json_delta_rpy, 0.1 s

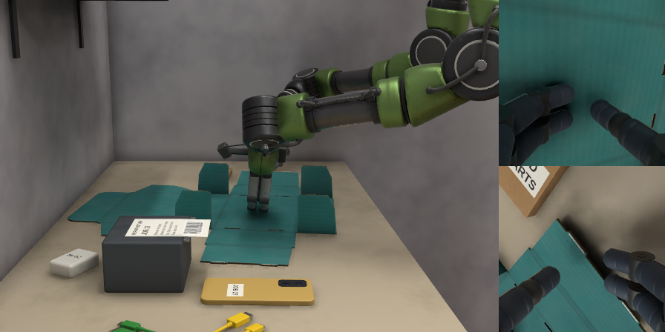R 485 -288 45, 29 37 -88, -55 -69 -47, 35, tips 0 -26 145, 12 25 146, -12 25 147. L 474 -24 24, 9 -38 -92, -3 -93 38, 13, tips 0 16 145, 12 -14 146, -12 -14 146. Base. Camera 381 1118 363, 10 -97 -23, -100 -10 0

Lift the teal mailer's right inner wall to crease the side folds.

{"right": {"position": {"x": -0.7, "y": 4.0, "z": -2.3}}, "left": {"grip": 0.21}}
